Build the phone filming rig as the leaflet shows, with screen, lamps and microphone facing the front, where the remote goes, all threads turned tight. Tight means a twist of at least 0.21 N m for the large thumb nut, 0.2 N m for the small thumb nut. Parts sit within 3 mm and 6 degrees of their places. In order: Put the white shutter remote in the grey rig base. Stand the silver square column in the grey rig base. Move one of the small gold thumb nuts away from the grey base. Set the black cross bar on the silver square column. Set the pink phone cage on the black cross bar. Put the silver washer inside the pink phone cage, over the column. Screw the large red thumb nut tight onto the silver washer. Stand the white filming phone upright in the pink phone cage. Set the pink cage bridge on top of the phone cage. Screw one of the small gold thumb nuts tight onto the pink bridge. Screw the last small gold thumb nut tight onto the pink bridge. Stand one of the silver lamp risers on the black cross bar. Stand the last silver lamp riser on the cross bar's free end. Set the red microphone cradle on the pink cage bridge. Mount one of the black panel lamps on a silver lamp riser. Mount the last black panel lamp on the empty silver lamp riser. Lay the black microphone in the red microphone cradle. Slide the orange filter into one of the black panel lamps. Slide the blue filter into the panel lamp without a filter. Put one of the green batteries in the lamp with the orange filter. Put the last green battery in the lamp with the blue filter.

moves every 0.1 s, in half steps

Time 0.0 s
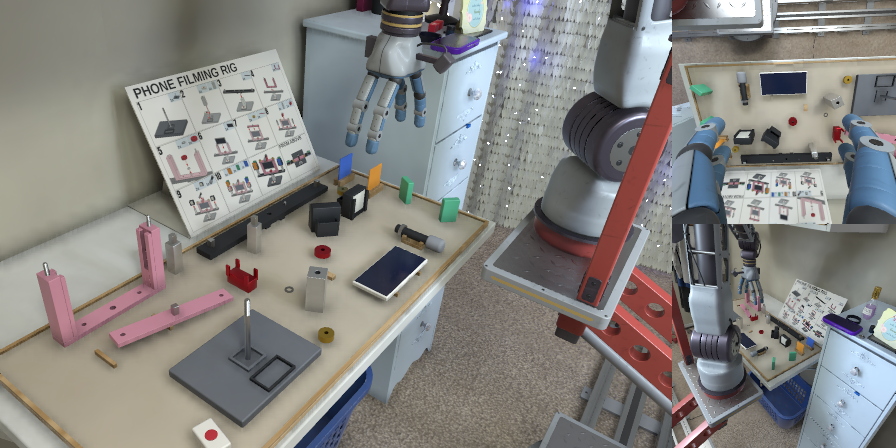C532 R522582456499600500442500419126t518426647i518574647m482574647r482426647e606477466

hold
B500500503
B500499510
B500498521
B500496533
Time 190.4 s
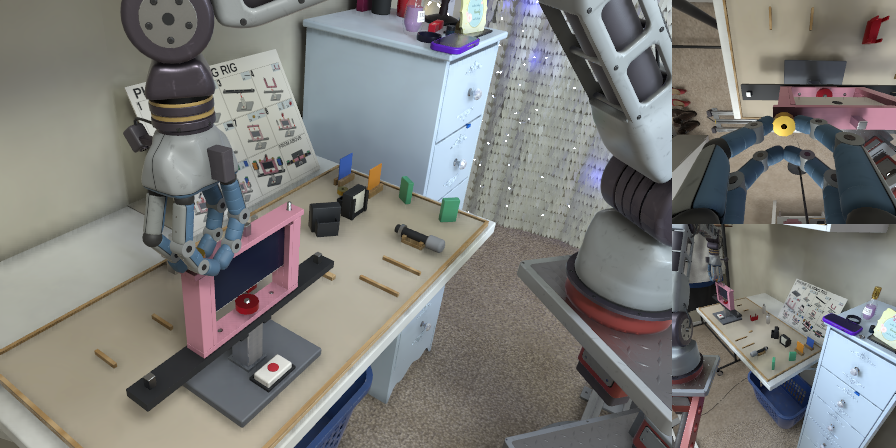C532 R465589371507600493563501578018t519483646i518518646m482506642r482493643e549503400

R489500491500600498500
R494500496500554500500t500513495i499482493m500494497r500506497
R498500500500516500500
hold
R500500500
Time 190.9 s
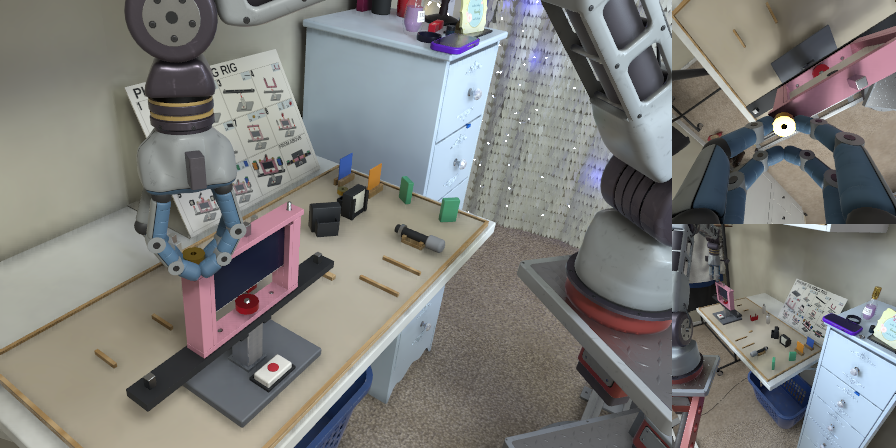C532 R464589370504599491591500542018t518483646i518518646m482505642r482493643e549503401

Rt500510496i499486495m500496498r500504498
Rt500503499i500495499m500499500r500501500
Rt500499500i500501500m500501500r500499500
hold
Rm500501500r500499500
Rt500499500i500501500m500501500r500499500
Rt500497500i500503500m500503500r500497500
Rt500494500i500506500m500510502r500491502
Rt500496500i500504500m500512503r500489503
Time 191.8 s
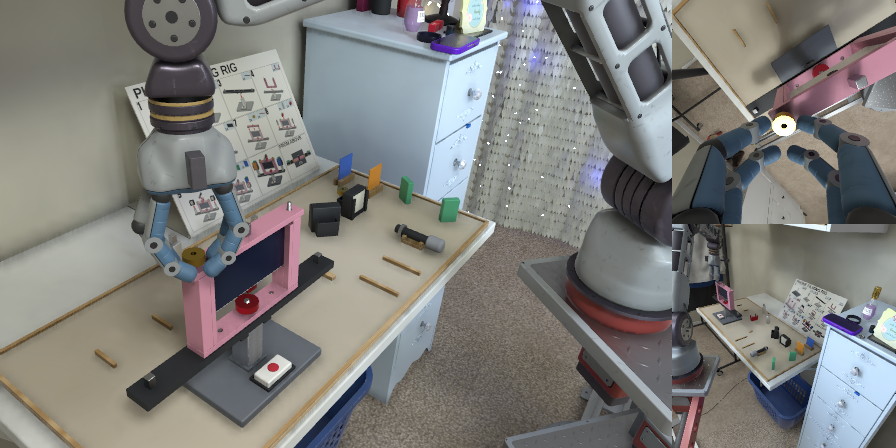C532 R464589370504599491590500543028t518478647i518522647m482511643r482488643e549503401

Ri500501500m500511503r500490503
R500500500500492500500m500507502r500493502
R506496504500452500500m500505501
R509494509500408500500m500503501
R511496511500382500500r500498500
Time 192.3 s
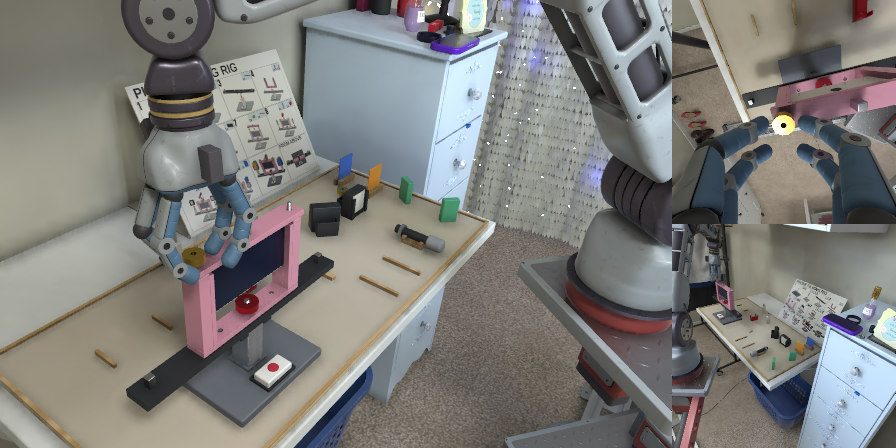C532 R465588371507600493566500575031t518476647i518524647m482523646r482478647e549503401

R509500513500378500500
R507500515500378500500r500499500
R503500516500378500500
R499500516500378500500
R495500516500378500500
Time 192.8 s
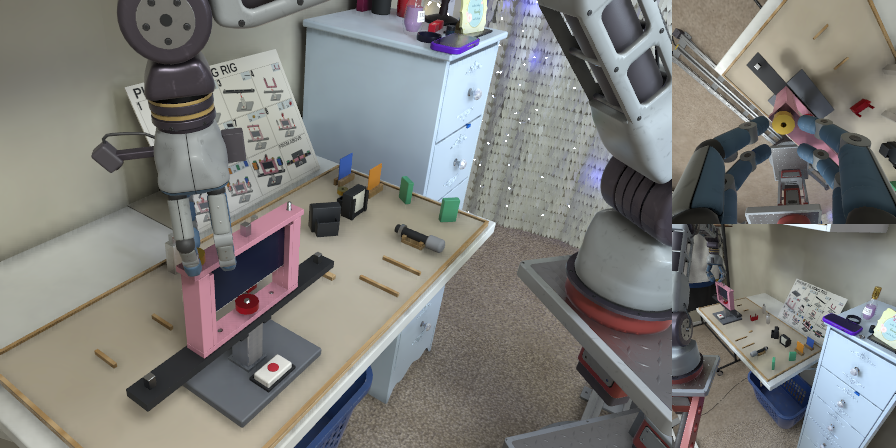C532 R466588375509600504466500594031t518476647i518523647m482523647r482477647e548504399

R491500513500378500500
R489500513500376500500
R487500509500378500500
R485500507500378500500
R484500503500378500500
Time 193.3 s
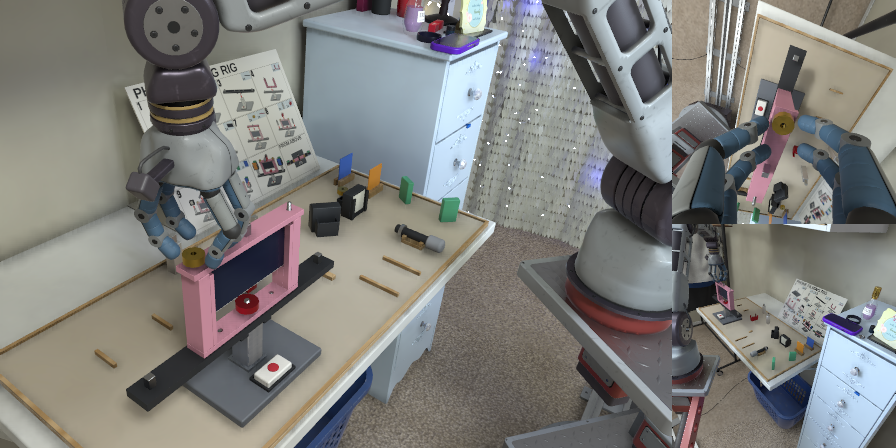C532 R463588378502599510404499526031t518476647i518523647m482523647r482477647e549503399

R484500501500378500500
R484500497500378500500
R484500495500378500500
R487500491500378500500
R489500487500378500500
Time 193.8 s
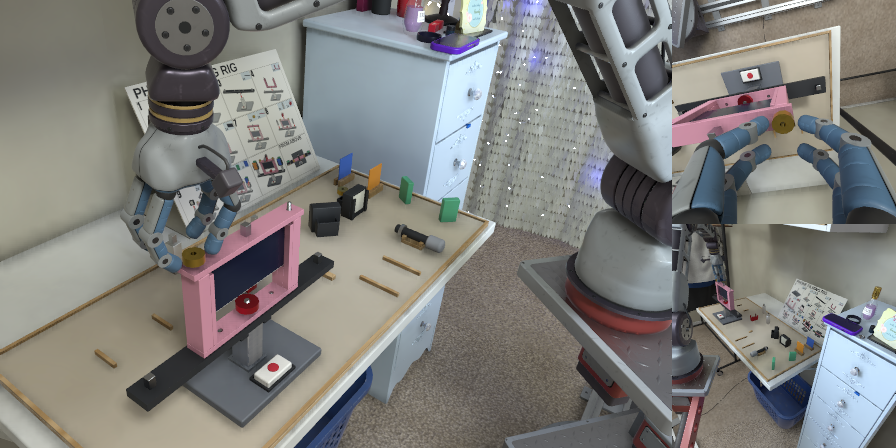C532 R459588377492599507430500429031t518476647i518523647m482523647r482477647e551501399

R493500485500378500500
R495500486500378500500
R499500484500376500500
R501500484500376500500
R505500484498378500500
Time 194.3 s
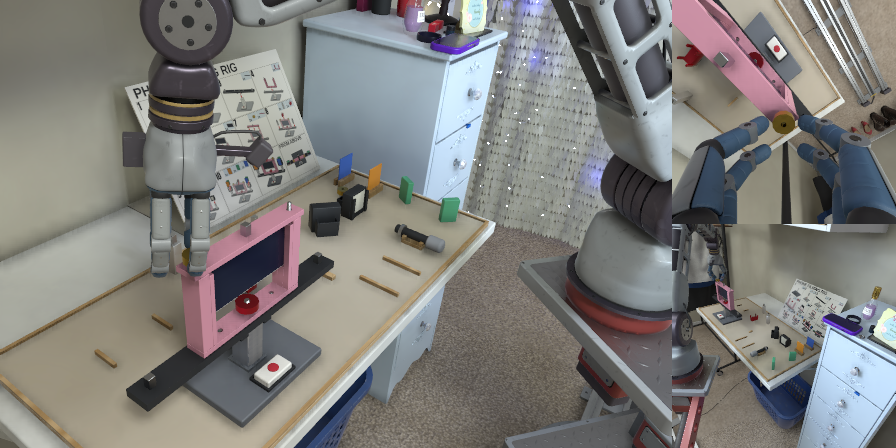C532 R458588372490599497539501408031t518476647i518523647m482523647r482477647e552501400

R509500487498378500500
R513502487500378500500
R513504491500384500500
R508504495500424500500
hold
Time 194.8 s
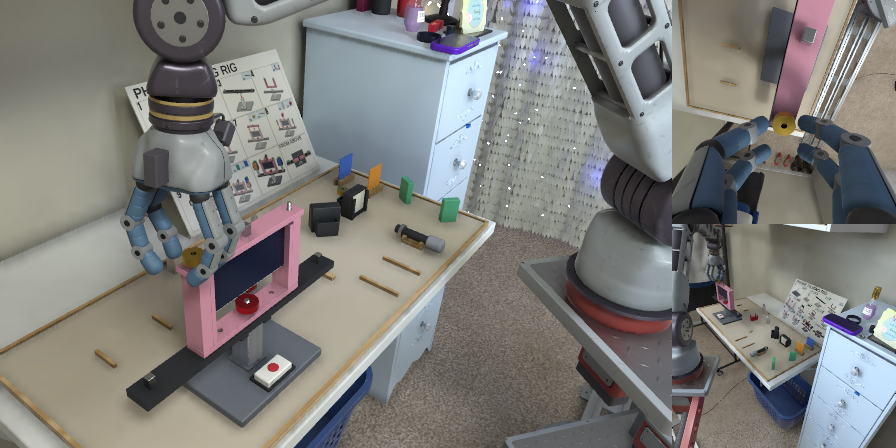C532 R461589370496599490595500468031t518476647i518523647m482523647r482477647e551501401

hold
R498500500500500500500
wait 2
Rt500503500i500496500m500497500r500503500
Rt500505500i500495500m500495500r500505500
Rt500505500i500495500m500495500r500505500
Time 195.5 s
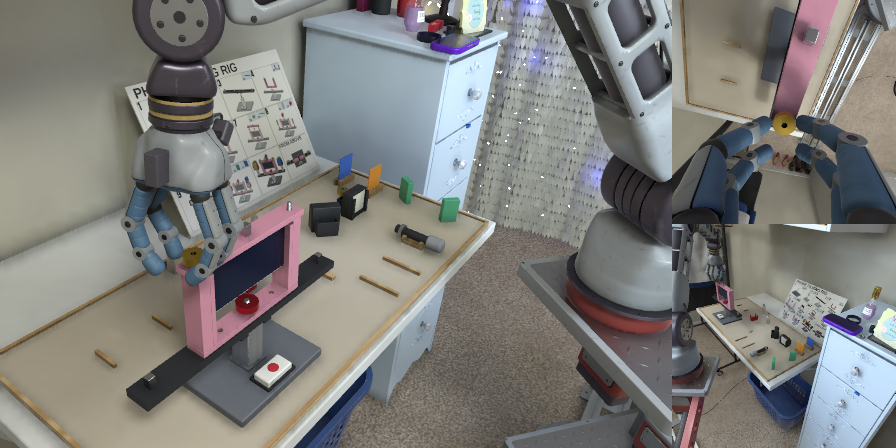C532 R461589370496599490595501470024t518480647i518520647m482520647r482480647e550502401

Rt500505500i500495500m500495500r500505500
Rt500505500i500499500m500495500r500505500
Rt500504498i500493497m500494498r500506498
Rt500509496i500485494m500488495r500512495
Rt500512494i500479491m500484492r500516492
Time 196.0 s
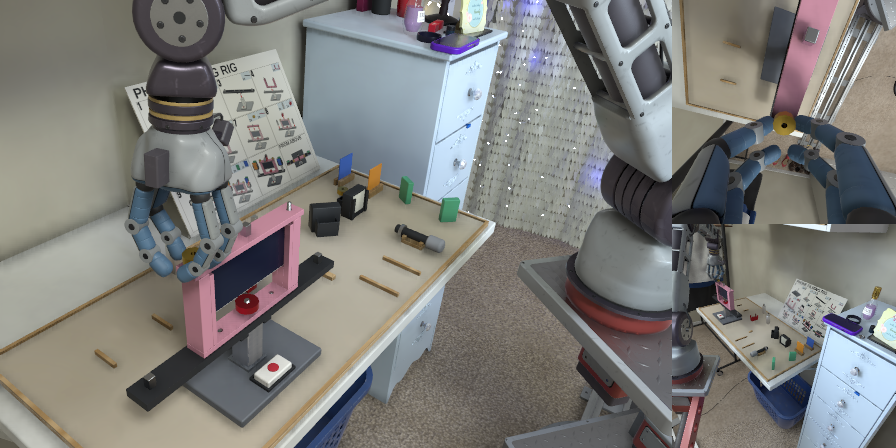C532 R461589370496599490595501470019t518483646i518518646m482511645r482488645e550502401

R498500502500524500500i500480492m500488494r500512494
R492500503500570500500t500514495i500479492m500491497r500509497
R487500507500606500500m500492497r500508497
R487500511500620500500
R491500513500622500500
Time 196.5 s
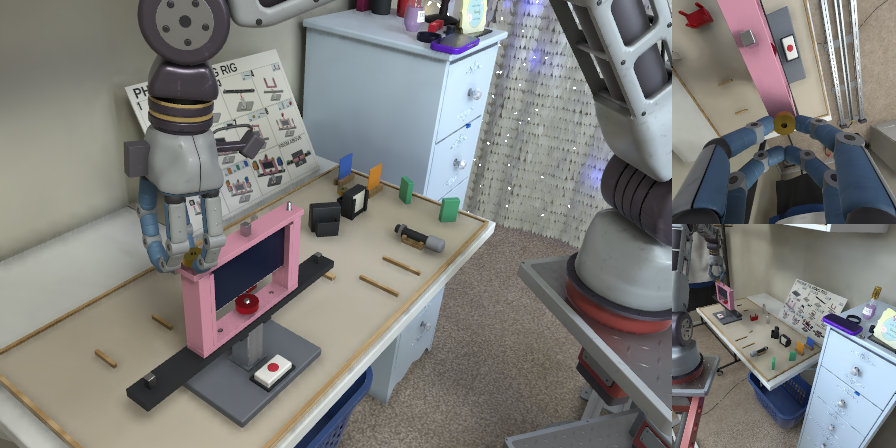C532 R458589372491599495552500414018t518484646i518518646m482506642r482494642e551501401

R495500514500622500500
R497500514500622500500t500512495i500481493m500494497r500506497
R501500514500624500500
R505500514500624500500t500512495i500483494m500495498r500505498
R507500515500624500500i500484494
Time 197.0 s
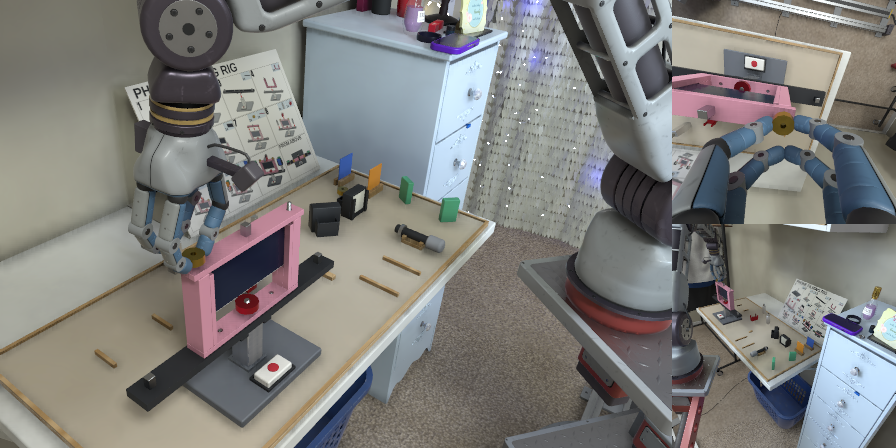C532 R458589376490599504460500409018t518483647i518517646m482506643r482494642e551501400

R509500513500622500500
R513500509500622500500
R514500505500624500500
R516502503500624498500
R516502499500624498500
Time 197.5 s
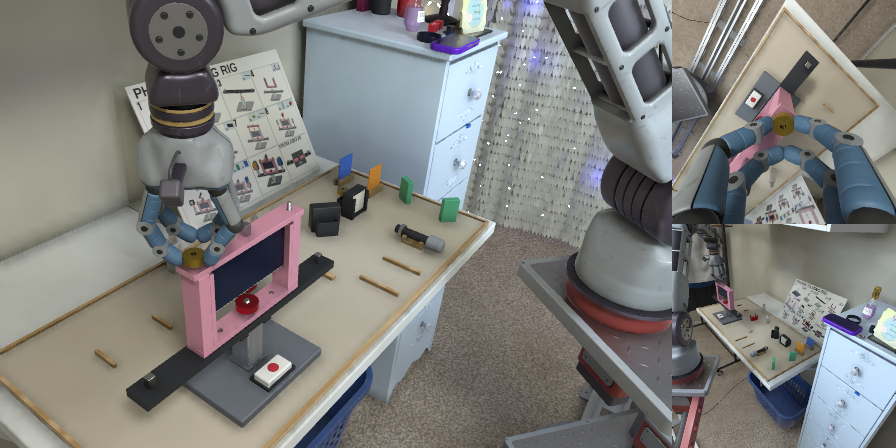C532 R462589378498599510400499491018t518482647i518517646m482506643r482494643e550503399

R516500497500624500500
R515500493500624500500
R513500489500624500500
R511500487500622500500
R507500485500622500500
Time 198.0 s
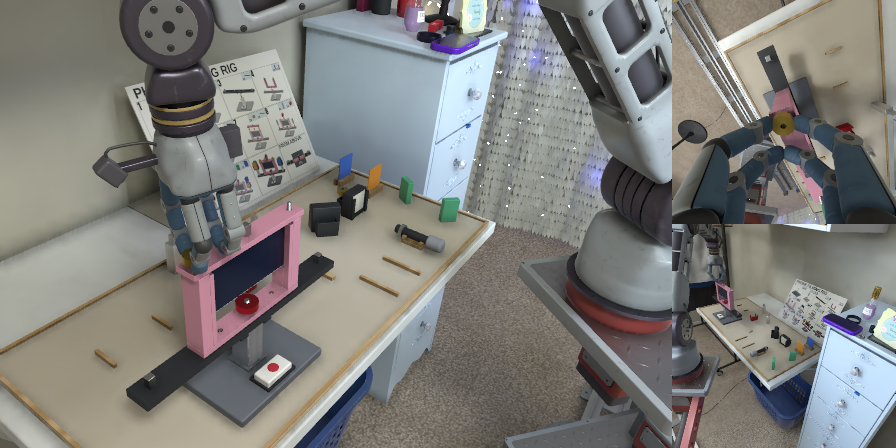C532 R466589376508600505453499588018t518483646i518517647m482506643r482494643e548504399

R503500482500624500500
R501502482500624500500
R497500482498622500500
R493500483498622500500
R489500485500624500500
